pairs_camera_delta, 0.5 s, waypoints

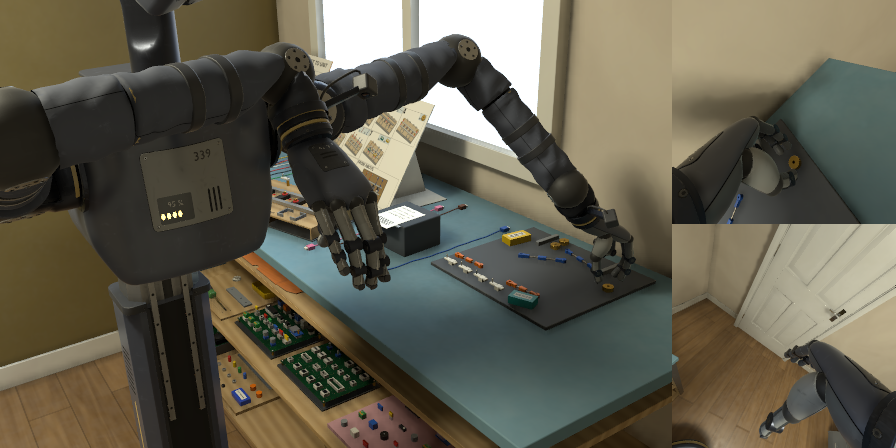R 16 36 863, 5 92 40, 53 31 -79, 96, tips 15 -12 123, 21 106 124, 4 106 125, -13 107 122, -28 104 102. L 536 100 1467, 5 92 39, -94 18 -31, 30, tips 15 -24 124, 24 -70 126, 6 -70 125, -10 -40 66, -21 -39 60. Base. Camera 1544, -5 -92 -40

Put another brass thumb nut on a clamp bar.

R: position x=+0 y=+0 z=+0 rotation rx=+0.0 ry=+0.0 rz=+0.1 thumb thumb_x=+0 thumb_y=+0 thumb_z=+0 | L: position x=+1 y=+20 z=+9 rotation rx=+0.0 ry=+0.0 rz=-0.1 grip=+1 thumb thumb_x=+0 thumb_y=+1 thumb_z=+0 middle middle_x=+0 middle_y=-1 middle_z=-1 ring ring_x=+0 ring_y=+0 ring_z=-1 little little_x=+0 little_y=+0 little_z=+0 | base forward=+0 left=+0 turn_left=+0.0
